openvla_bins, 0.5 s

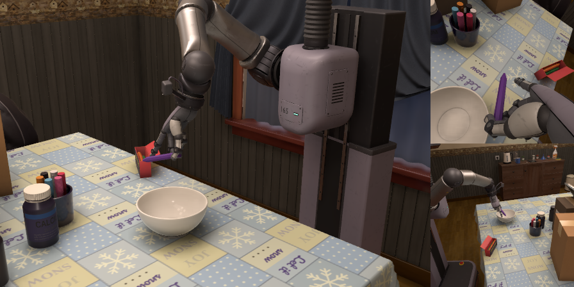R -86 30 1066, 10 98 -19, -61 21 77, 34, tips 23 32 101, 23 121 81, 4 37 95, -8 31 49. Camera 534, 0 -94 -34

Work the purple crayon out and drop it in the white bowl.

150 167 80 144 106 147 61 128 128 128 128 128 128 128 128 128 128 128 128
